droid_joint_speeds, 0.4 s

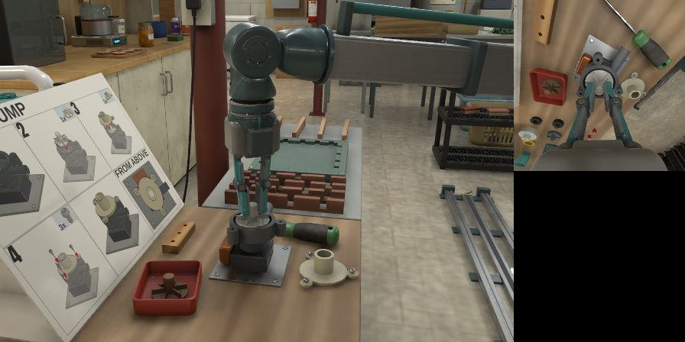R joints -26 96 205 205 0 -96 -94, 826 383 106, 0 0 -100, -86 -50 0, 14. Torso joints 514. Base. Camera 678 1035 407, 20 -92 -35, -98 -21 0

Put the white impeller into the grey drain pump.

[0.00, -0.03, -0.001, -0.001, 0.00, 0.03, 0.00, 1.00, 0.000, 0.000, 0.000, 0.000]
